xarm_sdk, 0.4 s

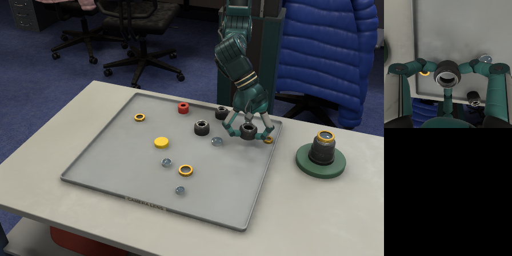R 450 131 39, 0 0 -100, -32 -95 0, 44, tips 0 -32 140, 26 15 136, -25 15 136. Base. Camera 1368 308 755, -75 -28 -60, -34 94 -1
arm.set_servo_cartesian([449.6, 130.5, 38.6, -180.0, 0.1, -18.9])
arm.set_gripper_position(255)
arm.move_thumb(0.0, -32.4, 140.2)
arm.move_index(25.9, 14.9, 135.8)
arm.move_middle(-25.1, 14.5, 135.7)
base.move(0.0, 0.0, 0.0)

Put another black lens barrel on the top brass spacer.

arm.set_servo_cartesian([455.2, 204.1, 103.8, -179.8, 0.0, -1.8])
arm.set_gripper_position(168)
arm.move_thumb(0.0, -26.7, 138.0)
arm.move_index(16.9, 9.9, 131.9)
arm.move_middle(-16.5, 9.3, 131.7)
